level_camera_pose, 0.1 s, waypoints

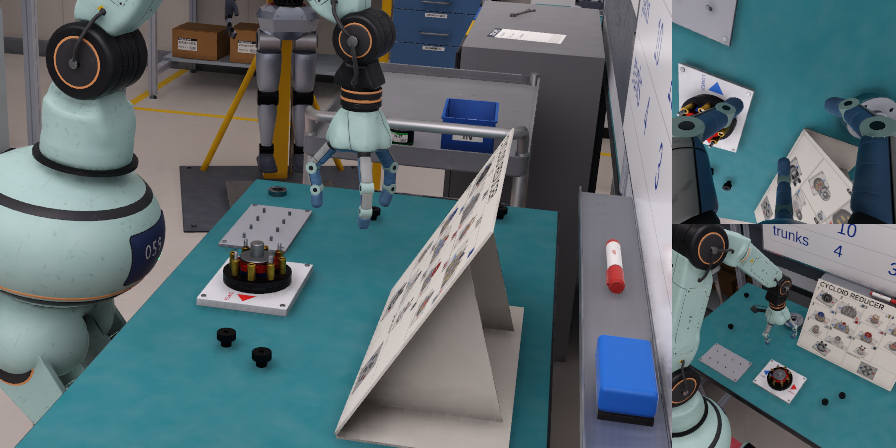R 54 543 1567, 0 100 0, 94 0 -33, 102, tips 0 -59 146, 51 29 147, -51 30 147. Base. Camera 656, 2 34 94, 100 -5 0
R513636642500600500594500467102t500500500i500500500m500500500 B500500500

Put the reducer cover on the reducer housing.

R528635644500600500596500471102
